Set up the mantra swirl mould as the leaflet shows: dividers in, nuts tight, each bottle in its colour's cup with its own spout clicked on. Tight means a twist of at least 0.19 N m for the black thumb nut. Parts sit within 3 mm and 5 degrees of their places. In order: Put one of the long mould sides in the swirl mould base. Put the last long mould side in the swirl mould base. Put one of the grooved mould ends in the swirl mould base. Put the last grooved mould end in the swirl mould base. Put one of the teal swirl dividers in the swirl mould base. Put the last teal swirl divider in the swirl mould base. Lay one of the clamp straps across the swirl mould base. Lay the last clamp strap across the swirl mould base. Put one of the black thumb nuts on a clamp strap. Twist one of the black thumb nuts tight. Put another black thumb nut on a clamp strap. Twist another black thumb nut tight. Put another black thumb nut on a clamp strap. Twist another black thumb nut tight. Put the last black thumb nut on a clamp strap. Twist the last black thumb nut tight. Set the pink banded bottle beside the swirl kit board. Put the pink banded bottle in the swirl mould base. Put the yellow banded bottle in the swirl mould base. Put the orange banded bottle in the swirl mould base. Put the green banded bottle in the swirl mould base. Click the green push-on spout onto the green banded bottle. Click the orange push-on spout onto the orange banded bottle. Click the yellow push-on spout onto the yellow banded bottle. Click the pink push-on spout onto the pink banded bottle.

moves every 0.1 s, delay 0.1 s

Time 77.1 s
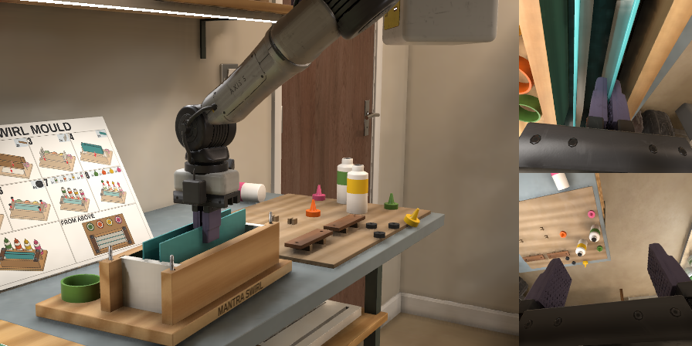C509 R533467745500600500552500585094e611396749 L478569522500600500589500455004e530474482

L500500500
hold
L500500500
hold
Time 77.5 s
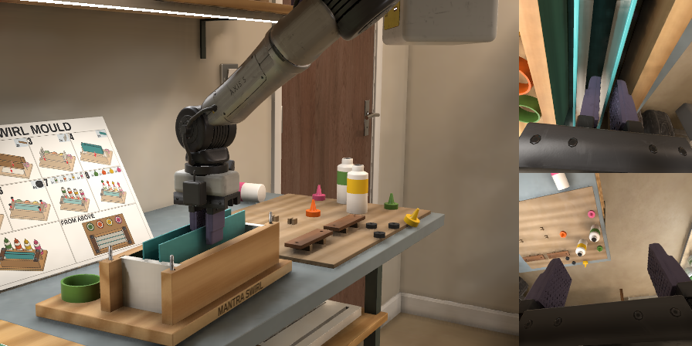C509 R533467745500600500552500585094e611396749 L478569522500600500589500455016e530474482

hold
L500495500
L500490500
L500483500
L501477502500500500540e503486494
L507473511500501500500
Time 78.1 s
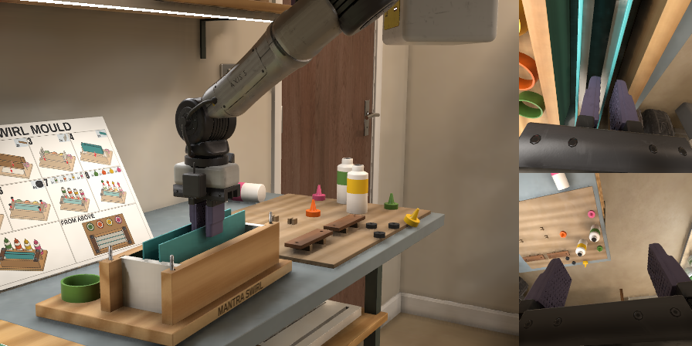C509 R533467745500600500552500585094e611396749 L478565522500600500589500455016e531472481

L515474523
L523486534500501500500
L527498541500502500500
L531505547
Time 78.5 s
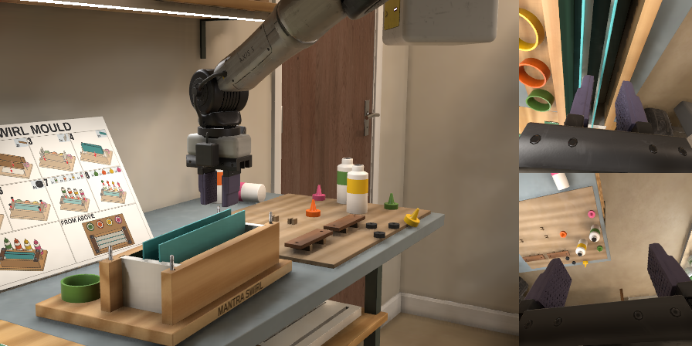C509 R533467745500600500552500585094e611396749 L484555531499600500589500454034e533468479

L533506549500502499500
L534507551
L534507552500502500500e478520523
L534506552500502500500
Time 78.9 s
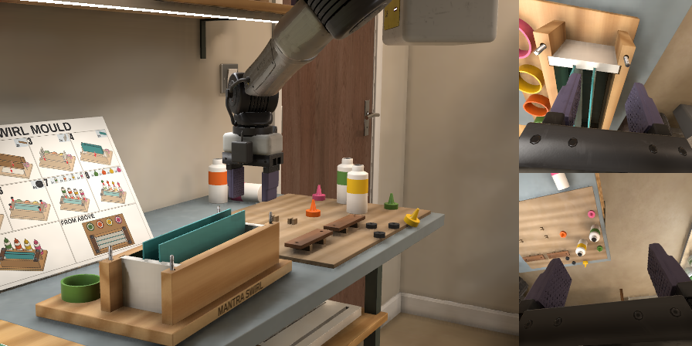C509 R533467745500600500552500585094e611396749 L498557552500600500587500451056e527475485

L532506551500502500500
L530508546500502500500
L526510539500502500500
L518518527
